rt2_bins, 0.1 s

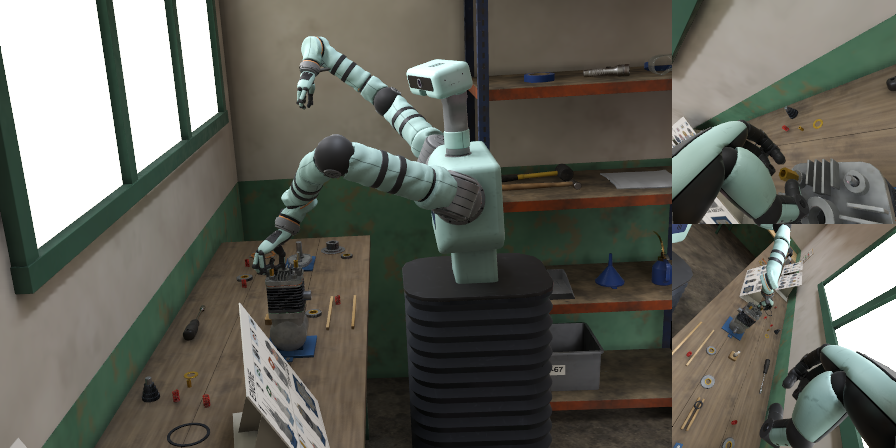R 440 -439 551, 9 -3 -100, 34 94 1, 12, tips 14 22 91, 14 57 92, 6 36 63. L 501 154 222, 0 -1 -100, -75 -66 1, 12, tips 15 -22 90, 14 -57 92, 6 -37 62. Base. Camera 191 1995 886, 7 -96 -28, -100 -5 -7

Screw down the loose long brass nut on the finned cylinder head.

0 128 128 128 128 128 128 218 128 128 128 128 128 128 128 128 128 128 128 128 128 128 169 216 128 128 128 128 128 128 128 128 128 128 128 128
